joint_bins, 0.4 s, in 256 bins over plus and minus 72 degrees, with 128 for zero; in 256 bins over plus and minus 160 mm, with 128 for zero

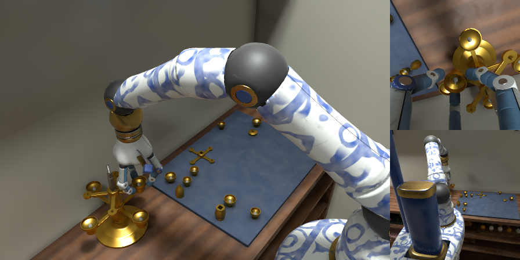R joints -28 43 -21 80 16 60 -36, 588 132 163, 0 -2 -100, 76 65 -1, 37, tips 0 -26 147, 23 13 147, -22 13 147. Torso joints 586. Base. Camera 53 522 802, 53 -60 -60, -77 -64 -3

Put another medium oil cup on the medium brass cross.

128 125 128 127 127 132 128 82 128 124 128 131 130 128 124 131 128 128 128 128 128
